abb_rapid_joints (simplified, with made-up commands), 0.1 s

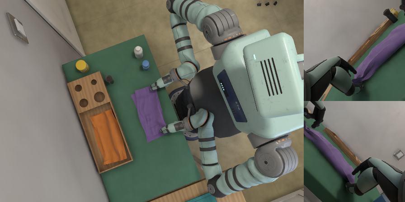R joints 13 54 -75 137 -16 -98 121, 305 -173 19, 47 0 -88, 88 -1 47, 15, tips 13 21 103, 13 61 105, 6 37 63. L joints 39 26 -90 122 13 -129 140, 333 30 19, 47 -1 -88, -88 1 -47, 17, tips 14 -19 102, 13 -61 105, 5 -36 62. Torso joints 280. Base. Camera 386 -3 1165, -4 -10 -99, -93 36 0
T_ROB_R: MoveAbsJ [13.0,53.7,-74.7,136.8,-16.0,-98.1,121.3], v10, fine, tool0;
T_ROB_R: g_MoveTo 14.9;
T_ROB_R: Set_thumb [13.0,21.3,103.1];
T_ROB_R: Set_index [13.1,61.0,105.3];
T_ROB_R: Set_middle [5.6,36.5,62.7];
T_ROB_L: MoveAbsJ [38.6,26.2,-89.9,121.8,13.2,-128.8,139.9], v10, fine, tool0;
T_ROB_L: g_MoveTo 16.6;
T_ROB_L: Set_thumb [13.9,-19.5,102.4];
T_ROB_L: Set_index [13.0,-60.8,105.1];
T_ROB_L: Set_middle [5.1,-36.5,62.2];
Set_torso [279.8];
Set_base [0.0,0.0,0.0];

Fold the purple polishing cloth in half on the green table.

T_ROB_R: MoveAbsJ [12.9,53.7,-74.6,137.1,-15.8,-98.2,121.0], v20, fine, tool0;
T_ROB_R: g_MoveTo 27.3;
T_ROB_R: Set_thumb [12.1,8.3,105.1];
T_ROB_R: Set_index [13.0,61.5,105.2];
T_ROB_R: Set_middle [5.6,36.6,62.9];
T_ROB_L: MoveAbsJ [38.5,26.2,-89.8,122.0,13.3,-128.9,139.7], v20, fine, tool0;
T_ROB_L: g_MoveTo 29.6;
T_ROB_L: Set_thumb [14.4,-6.2,104.3];
T_ROB_L: Set_index [12.5,-61.5,105.5];
T_ROB_L: Set_middle [5.0,-36.7,62.3];
Set_base [-0.2,-0.1,0.0];
